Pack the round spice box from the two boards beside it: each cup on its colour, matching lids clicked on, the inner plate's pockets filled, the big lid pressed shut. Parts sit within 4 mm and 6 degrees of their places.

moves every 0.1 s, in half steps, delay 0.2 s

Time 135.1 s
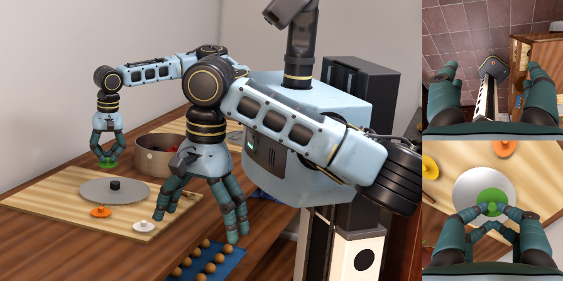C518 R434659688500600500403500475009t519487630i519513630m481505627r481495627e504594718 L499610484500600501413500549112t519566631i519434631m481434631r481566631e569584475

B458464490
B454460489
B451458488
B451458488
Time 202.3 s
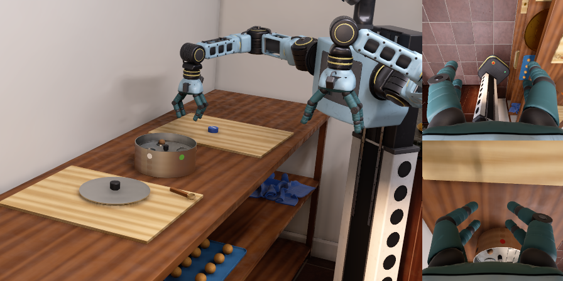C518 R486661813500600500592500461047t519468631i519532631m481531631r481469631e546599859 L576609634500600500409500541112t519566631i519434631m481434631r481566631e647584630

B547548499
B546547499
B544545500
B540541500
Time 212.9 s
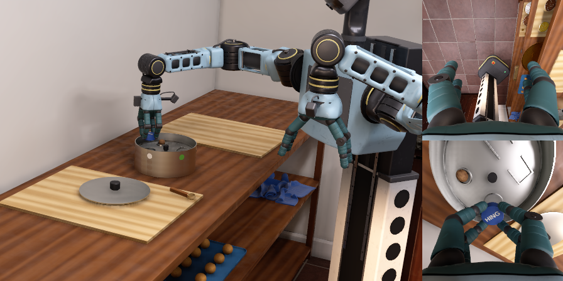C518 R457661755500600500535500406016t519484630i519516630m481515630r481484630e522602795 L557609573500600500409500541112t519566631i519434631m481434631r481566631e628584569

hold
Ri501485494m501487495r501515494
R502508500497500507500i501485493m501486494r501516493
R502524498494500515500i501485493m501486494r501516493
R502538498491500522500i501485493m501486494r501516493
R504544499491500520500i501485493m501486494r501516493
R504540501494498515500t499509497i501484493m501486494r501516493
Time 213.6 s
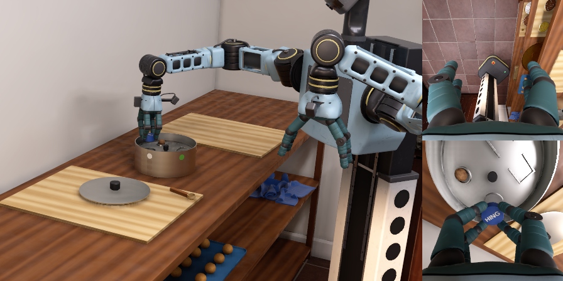C518 R456663754496600499535500406016t519484630i519516630m481515630r481484630e523601796 L557609573500600500409500541112t519566631i519434631m481434631r481566631e627584569

R504530501i501484493m501486494r501517493
R502518502498500502500i501484493m501485494r501517493
R504508501i501484493m501485494r501517493
R504504499501500494500i501484493m502486494r501517493
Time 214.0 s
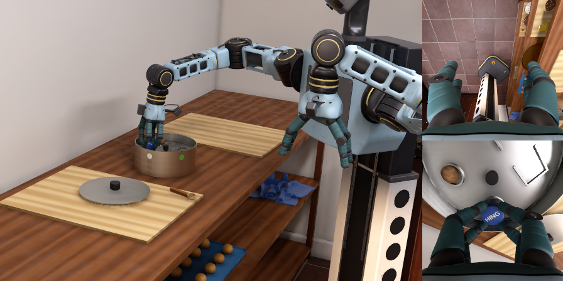C518 R457670754487599495535500406015t519484630i519516630m481515630r481484630e527600798 L557609573500600500409500541112t519566631i519434631m481434631r481566631e627584569

R502504500506500487500i502484493m502486494r502517493
R498506498507500481500i502484494m502486495r502517493
R496506499507500481500i502484494m502486495r502517493
R498506498506500485500i502484493m502486494r502517492
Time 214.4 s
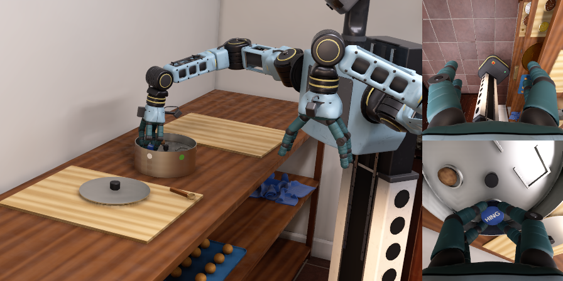C518 R457671754490599496535500406015t519484630i519516630m481515630r481484630e525601797 L557609573500600500409500541112t519566631i519434631m481434631r481566631e627584569

Ri502484493m502486494r502516493
Ri502484493m502486494r502516493
Ri502484493m502486494r502516493
Ri502484493m502486494r502516493
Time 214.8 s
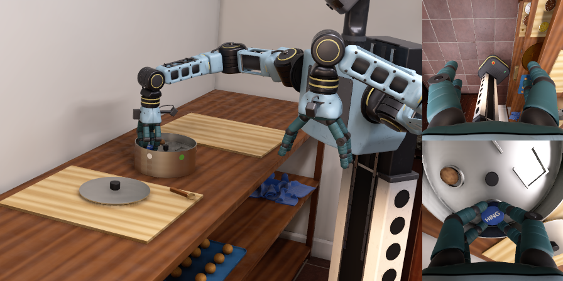C518 R456672754500600500535500406015t519484630i519516630m481516630r481484630e521604794 L557609573500600500409500541112t519566631i519434631m481434631r481566631e627584569

Ri502484493m502486494r502517493
Rt499506498i501488495m501489496r501513495
R502500500t500502500i500496499m500496499r500504499
Rt500499500i500501500m500501500r500499500
Rt500497500i500503500m500503500r500497500
R502494502t500495500i500505500m500505500r500495500
R502476502t499490500i500509500m500509500r500491500
R502456498500502500500t499490501i500509501m500510501r500491501
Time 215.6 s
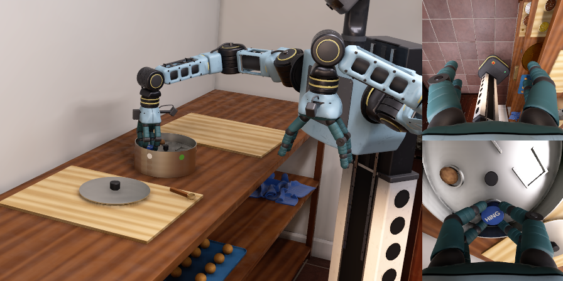C518 R456672754500600500535500406019t520483630i519518630m481518630r481482630e521604794 L557609573500600500409500541112t519566631i519434631m481434631r481566631e627584569

R508442489500506500500t499495501i500505501m500506501r500495501
R516440473500514500500
R532456445500528500500
R546474416500542500500
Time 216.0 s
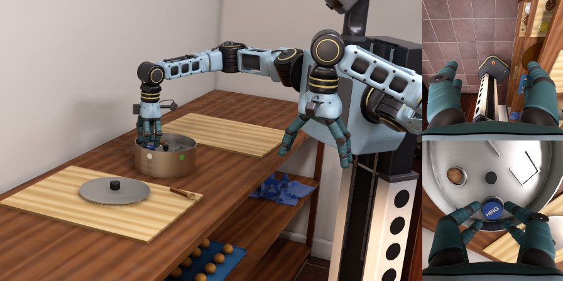C518 R457666754500600500534500406038t519473631i519527631m481527631r481473631e521603794 L557609573500600500409500541112t519566631i519434631m481434631r481566631e627584569

R559488390500554500500e477506481
R569496375500562498500m500499500
R572508370498566498500
R574520370498566498500
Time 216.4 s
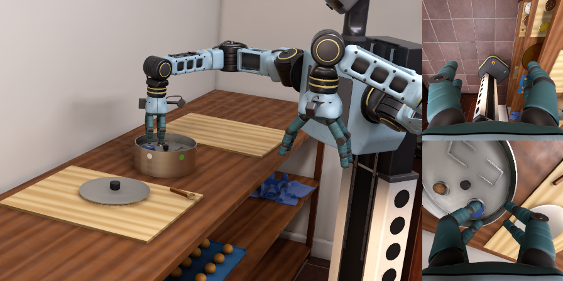C518 R463660741499600500513500401037t519473631i519527631m481527631r481473631e520603793 L557609573500600500409500541112t519566631i519434631m481434631r481566631e627584569

R573544374498564498500
R567562379498560500500
R562570388498556500500e460546435
R556568399498550500500e464542433
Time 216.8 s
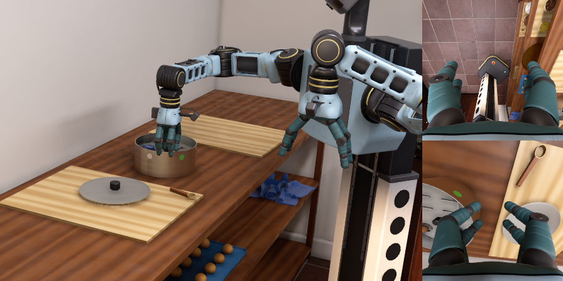C518 R475663719500600500475500403037t519473631i519527631m481526631r481473631e513607786 L557609573500600500409500541112t519566631i519434631m481434631r481566631e628584569

R545556421498540500500
R534542442498530500500
R521524467
hold
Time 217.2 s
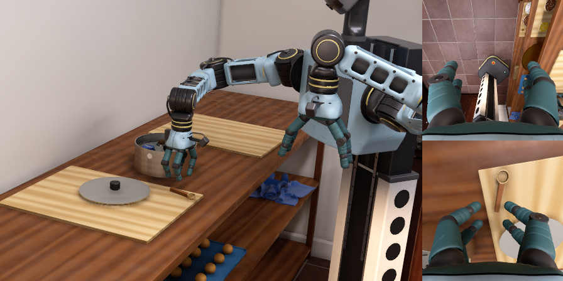C518 R484675702500600500447500415037t519473631i519527631m481526631r481473631e507615775 L557609573500600500409500541112t519566631i519434631m481434631r481566631e628584569

hold
hold
hold
Rt500503499i500496499m500496499r500504499
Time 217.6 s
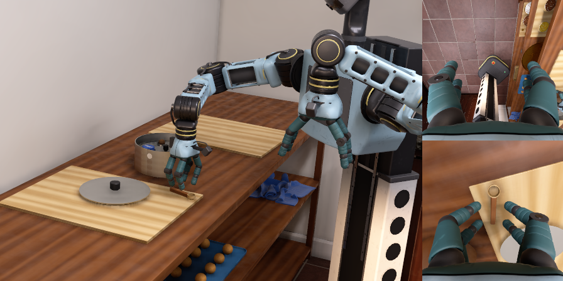C518 R487678697500600500441500419037t519473631i519527631m481526631r481473631e506617771 L557609573500600500409500541112t519566631i519434631m481434631r481566631e628584569

Rt500510497i500485496m500486496r500515496
Rt500503499i500494499m500495499r500505499
Rt500510498i500485496m500486496r500515496
R498506502500504500500t500498502i500504502m500504502r500496502
R496520503500508500500
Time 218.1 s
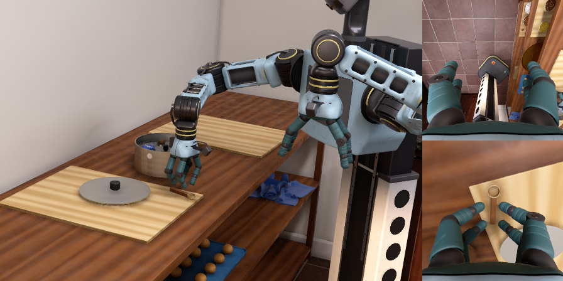C518 R487678697500600500441500419022t519479629i519518629m481518629r481482629e506617772 L557609573500600500409500541112t519566631i519434631m481434631r481566631e628584569

R494532503500508500500
R496538503m500504501
R498530502t500499500i500502500r500498500
R500518502
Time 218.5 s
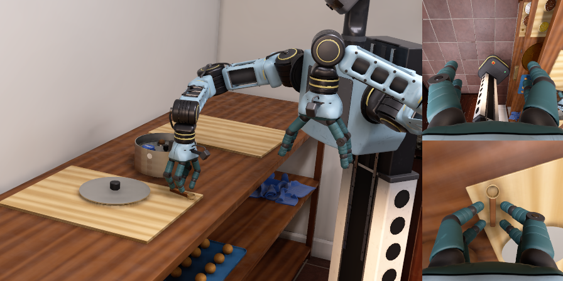C518 R486682697500600500438500422026t519478631i519521631m481521631r481479631e506618771 L557609573500600500409500541112t519566631i519434631m481434631r481566631e628584569

R502506502
hold
R502500502
hold
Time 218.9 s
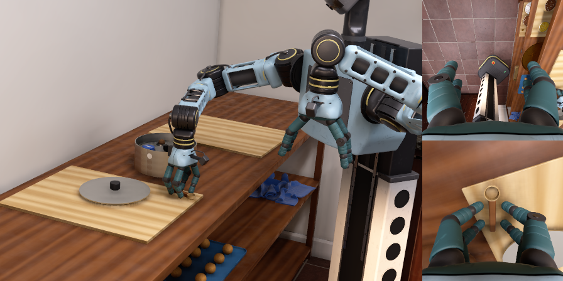C518 R486685697500600500438500422028t519478631i519522631m481522631r481478631e506619771 L557609573500600500409500541112t519566631i519434631m481434631r481566631e628584569

Rt500506500i500494500m500495500r500506500
Rt500512500i500488500m500488500r500512500
Rt500504499i500497499m500497499r500503499
Rt500510496i500485495m500485495r500515495
Rt500502499i500497499m500498499r500502499
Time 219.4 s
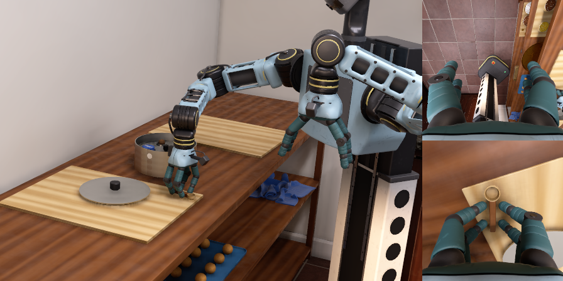C518 R486685697500600500438500422014t519485631i519516631m481516631r481484631e506619771 L557609573500600500409500541112t519566631i519434631m481434631r481566631e628584569

Rt500510497i500486495m500486495r500514495
Rt500517493i500476488m500476488r500524488
Rt500521489i500470482m500470482r500530482
hold
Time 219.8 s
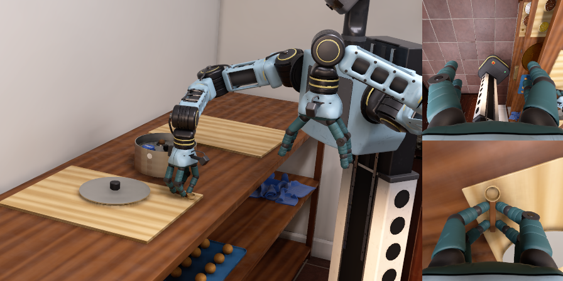C518 R486685697500600500438500422007t519489630i519512630m481512629r481488630e506619771 L557609573500600500409500541112t519566631i519434631m481434631r481566631e628584569

Rt500519490
R501494504500502500500
R499476510500506500500
R499456522500514500500
R497436549500532500500
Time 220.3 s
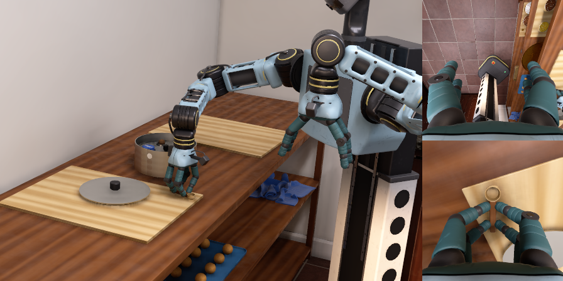C518 R486685698500600500437500422005t519490629i519511630m481511629r481489629e506619771 L557609573500600500409500541112t519566631i519434631m481434631r481566631e628584569

R495422576500550500500
R494414598500564498500
R494412610500572498500
R493422618500578498500
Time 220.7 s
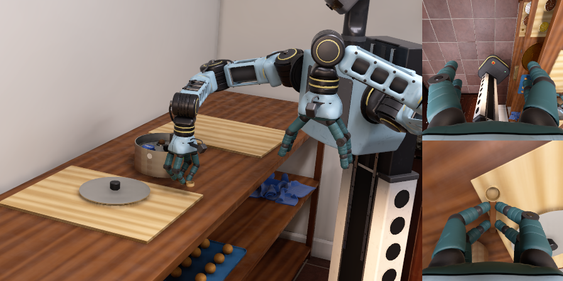C518 R485675704499600500426499433005t519490629i519511630m481511629r481489629e509615778 L557610573500600500409500541112t519566631i519434631m481434631r481566631e628584569

R490440623502582500500
R489466631502588498500
R489488635502592498500
R491504633500590498500
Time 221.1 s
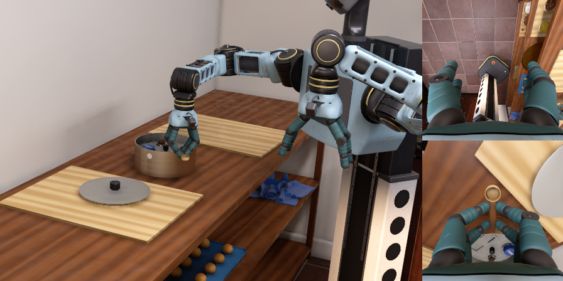C518 R484662724499600499404499471005t519490629i519511630m481511629r481489629e519604792 L557609573500600500409500541112t519566631i519434631m481434631r481566631e628584569

R492510622502582500500
R494510600502566500500
R497506573502548500500
R498502543500528500500
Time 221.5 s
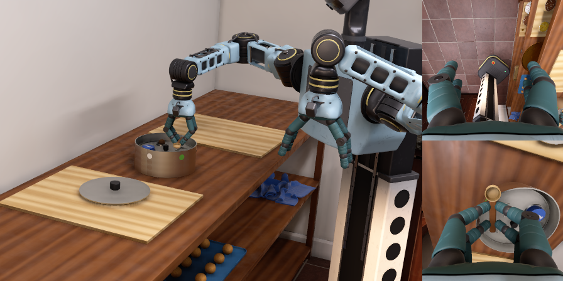C518 R482661746500600499403500523005t519490629i519511630m481511629r481489629e533595802 L557609573500600500409500541112t519566631i519434631m481434631r481566631e627584569

hold
hold
hold
R502500500
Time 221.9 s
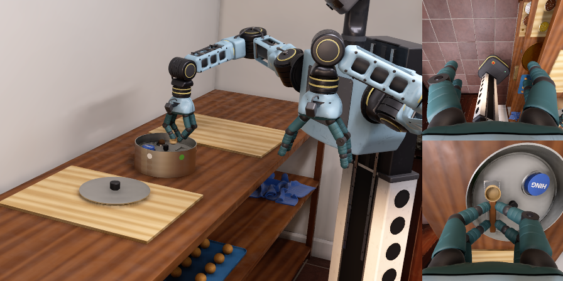C518 R481662755500600499410501544005t519490629i519511630m481511629r481489629e538591804 L557609573500600500409500541112t519566631i519434631m481434631r481566631e627584569

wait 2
R504514501508496499500
R504528501512494496500
R504540501514494496500
R502542502
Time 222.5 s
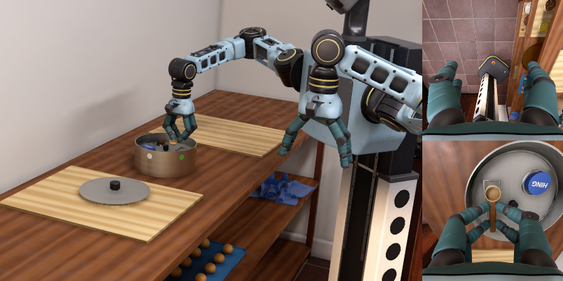C518 R481664755501600501410500543005t519490629i519511630m481511629r481489629e538591804 L557609573500600500409500541112t519566631i519434631m481434631r481566631e627584569

R502534500
R502522500502500500500
R502510498
R502506498498500500500
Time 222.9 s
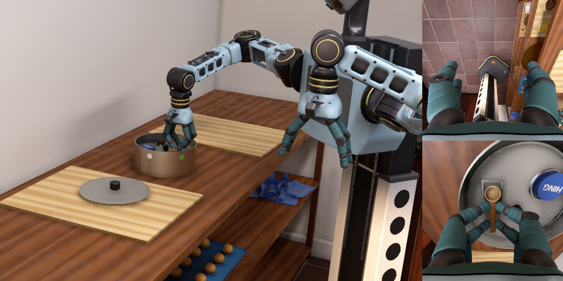C518 R481670756503600506409500541005t519490629i519511630m481511629r481489629e534594802 L557609573500600500409500541112t519566631i519434631m481434631r481566631e627584569

R502504498492500503500i500470481
R502504502487500506500
hold
hold
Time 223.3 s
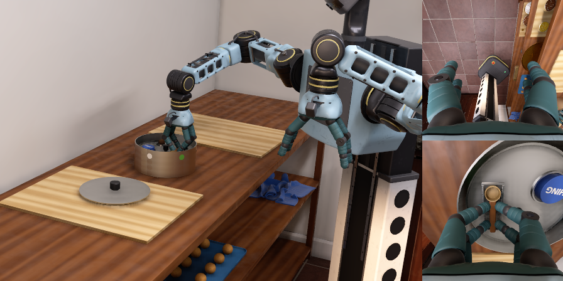C518 R481672755502600504409500541005t519490629i519511630m481511629r481489629e534594802 L557609573500600500409500541112t519566631i519434631m481434631r481566631e627584569

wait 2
Rt500514493i500476487m500477488r500522488
Rt500505498i500492497m500492497r500508497
Rt500499500i500501500m500501500r500499500
Rt500497500i500503500m500503500r500497500
